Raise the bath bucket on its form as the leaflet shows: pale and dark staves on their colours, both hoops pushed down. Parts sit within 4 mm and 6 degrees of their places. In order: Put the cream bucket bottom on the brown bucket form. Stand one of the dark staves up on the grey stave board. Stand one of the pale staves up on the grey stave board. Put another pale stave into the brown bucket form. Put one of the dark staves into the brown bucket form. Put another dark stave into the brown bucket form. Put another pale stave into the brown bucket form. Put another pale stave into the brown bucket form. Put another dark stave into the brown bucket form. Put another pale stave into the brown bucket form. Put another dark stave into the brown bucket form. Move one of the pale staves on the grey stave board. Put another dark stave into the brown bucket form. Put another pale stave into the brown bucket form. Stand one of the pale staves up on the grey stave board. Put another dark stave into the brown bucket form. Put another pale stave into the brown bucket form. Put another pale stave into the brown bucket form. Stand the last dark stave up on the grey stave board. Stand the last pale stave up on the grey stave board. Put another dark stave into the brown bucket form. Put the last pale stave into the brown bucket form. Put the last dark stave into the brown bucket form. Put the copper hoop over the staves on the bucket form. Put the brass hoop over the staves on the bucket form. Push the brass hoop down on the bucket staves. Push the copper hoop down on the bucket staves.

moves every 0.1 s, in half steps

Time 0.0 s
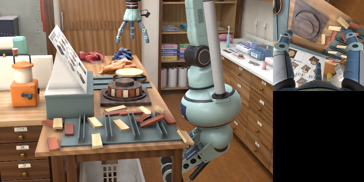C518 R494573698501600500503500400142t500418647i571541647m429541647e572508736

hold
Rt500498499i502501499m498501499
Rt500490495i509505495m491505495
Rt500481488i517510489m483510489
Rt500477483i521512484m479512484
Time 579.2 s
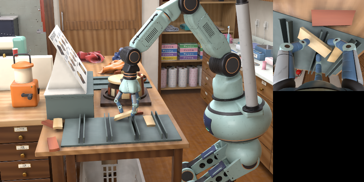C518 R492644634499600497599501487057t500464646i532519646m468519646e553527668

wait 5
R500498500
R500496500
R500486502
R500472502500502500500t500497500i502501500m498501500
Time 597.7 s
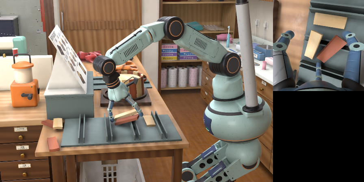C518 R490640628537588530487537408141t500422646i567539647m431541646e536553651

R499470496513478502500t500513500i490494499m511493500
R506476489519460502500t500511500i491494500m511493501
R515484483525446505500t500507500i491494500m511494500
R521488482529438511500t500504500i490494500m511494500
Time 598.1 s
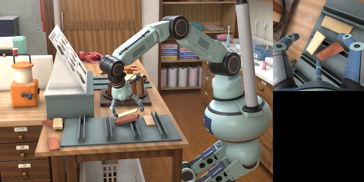C518 R491635626521583552514550415111t500436647i555531647m445532647e540552645

R523488481529436515500t500504500i490494500m510494500
R523488481528434519500t500505500i490495500m510494500
R523488481527434521500t500507500i490494500m511494500
R523490483523434524500t500508500i490494500m510494500
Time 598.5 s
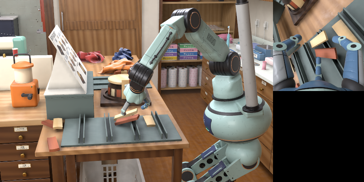C518 R494633623480570568542569441087t500443647i542524647m458525647e551543639

R524490485519436527500t500509500i490494500m510494500
R524490485516434528500t500509500i491495500m509494500
R524490487512434530500t500508500i495498500m504497500
R522490490508436531500t500512500i496498500m504498500
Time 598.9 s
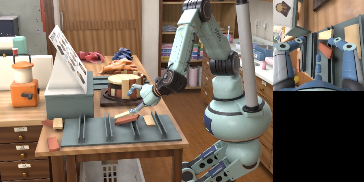C518 R498630620435554554546584472066t500454647i533519647m466519647e563533640

R520490490506438529500t500508500i499499500m501500500
R518494490503444526500t500507499i489493497m511494497
R513500493500462518500t500504500i499499500m501499500
R505504495498478511500t500509498i490494497m510494497
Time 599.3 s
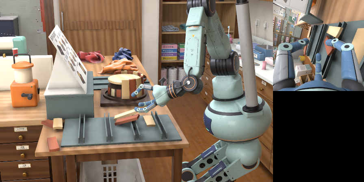C518 R501629617413540527539591489052t500463646i528516646m472516646e568528643

R502506498499490506500t500502500i504503501m496502501
R500506500500498502500
Rt500497501
hold
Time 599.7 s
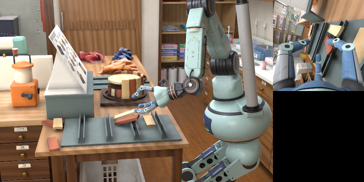C518 R501630617411539525538592489055t500464646i530518646m469518646e567529642

hold
R500510498504500501500
R499522496508500500500
R498530492511500502500
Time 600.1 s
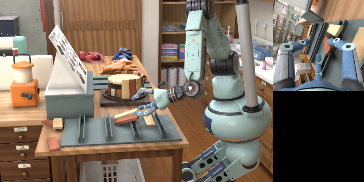C518 R501633616411538526537593493056t500464646i531518647m469518646e566531640

R499532494511498502500
R499524496
R500514500502500500500
hold
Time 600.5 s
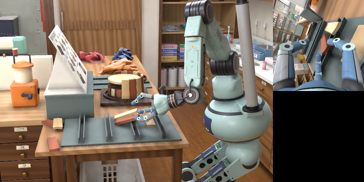C518 R501637616411536527537593497056t500464646i531518647m469518646e564535635

hold
hold
R500504500
R500508500
R500512502
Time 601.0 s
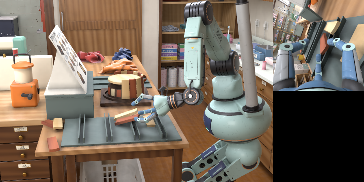C518 R501638616411536527537593497056t500464646i531518647m469518646e564536635

R502512502
R502510502
R500510500
hold
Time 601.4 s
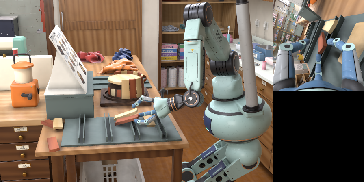C518 R501640616411536527537593497056t500464646i531518647m469518646e563538633

hold
Rt500505500i495497500m505498500
Rt500512500i490494500m510495500
Ri490494500m510494500
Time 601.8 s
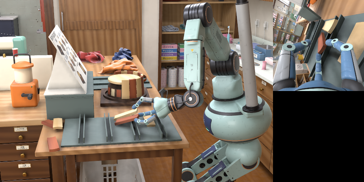C518 R501640616411536527537593497042t500472647i525515647m474515646e563538633

Rt500502500i499499500m501499500
Rt500500499i496498498m504498498
Rt500503498i491496496m508496496
Rt500507497i488494495m511494495
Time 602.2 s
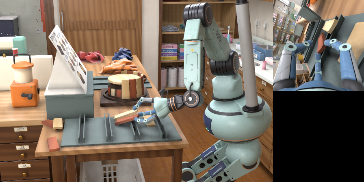C518 R501640616411536527537593497035t500477645i524511646m475511645e563538633

hold
hold
hold
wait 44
R493486503497500486500
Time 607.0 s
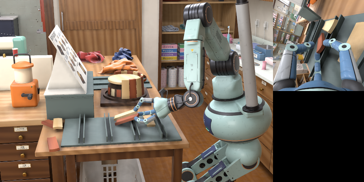C518 R501640616411536527537593497032t500480643i523510645m475510645e563538633

R483470507492500471500
R474458511488500458500
R470458512484500450500
R464458513484500448500
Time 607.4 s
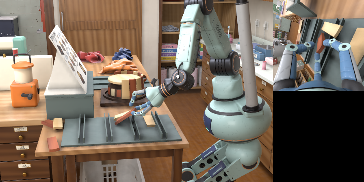C518 R496634618425562524561578490032t500480643i523510645m475510645e566525650

R462462514484500448500
R465470509485500456500
R471478506487498466500
R484490503492498481500
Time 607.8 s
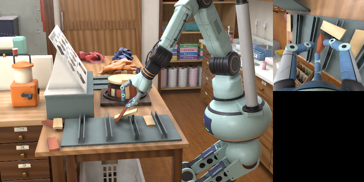C518 R490628620449585515583553482032t500480643i523510645m475510645e567521662

hold
hold
hold
hold
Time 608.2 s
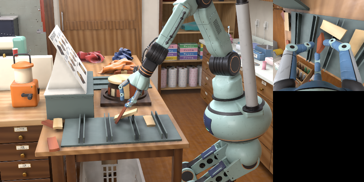C518 R489628620451586514584551482032t500480643i523510645m475510645e566520662

hold
hold
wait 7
R500488500
R498476502500502498500
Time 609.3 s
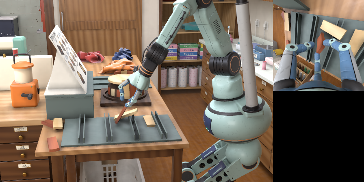C518 R489627620451586514584551482032t500480643i523510645m475510645e567520663

R498466511499506496500
R496464523499516496500
R489474549497534493500
R482488575493550487500
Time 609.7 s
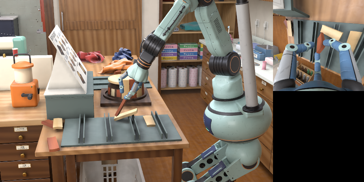C518 R488620626457588519583547470032t500480643i523510645m475510645e568519666

R480496587491558485500
R481496589489560486500
R481494589487562486500
R481494589488560488500
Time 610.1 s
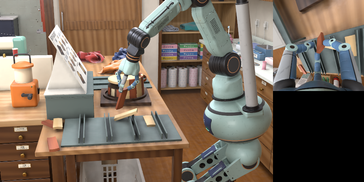C518 R485619645477594526565535433032t500480643i523510645m475510645e564520670

R481496591486560491500
R481496591484562493500
R481496591485562495500
R481496591485560497500
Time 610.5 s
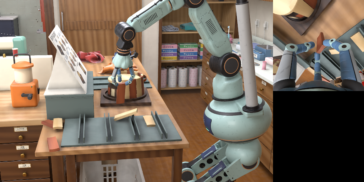C518 R481618665494597521529522407032t500480643i523510645m475510645e560521676

R481496591484558499500
R483496591484558499500
R485496589484558501500
R485498580486552503500
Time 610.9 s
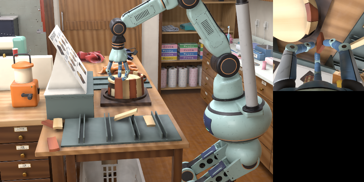C518 R478618684501600510485510402032t500480643i523510645m475510645e557522684

R491502557491536504500
R498506529496518503500
R500508510
R501506504
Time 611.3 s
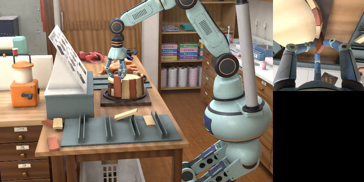C518 R476619692501600505468505405032t500480643i523510645m475510645e556522687

hold
R500500500
hold
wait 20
R501502504498500500500
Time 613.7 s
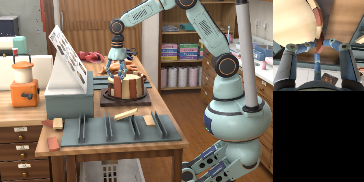C518 R476619692501600505468505405032t500480643i523510645m475510645e556522687

R501504506
R500506508498500500500
R500506508496498501500
R502506508
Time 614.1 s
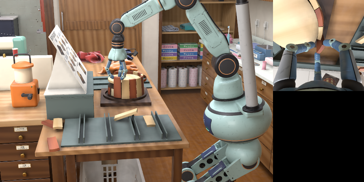C518 R476620694500600503469503405032t500480643i523510645m475510645e556523688

R502506510498500500500
R502508508
R501508506
R500508502
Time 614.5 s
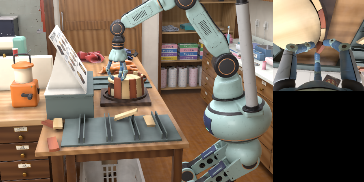C518 R477622695500600502469502405032t500480643i523510645m475510645e556523688

R500510500
R500510500
R500508500
R500508500
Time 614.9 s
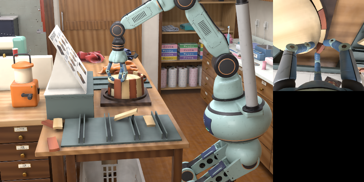C518 R477624695500600502469502405032t500480643i523510645m475510645e555523688

R500508498
R500506498
R500498500
R500498502
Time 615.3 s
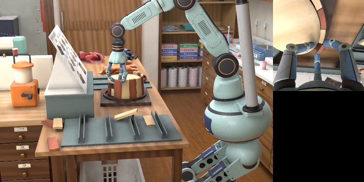C518 R477624695500600502469502405032t500480643i523509645m475509645e555523688

hold
hold
hold
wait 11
R503500504t500506497i483494492m518495493
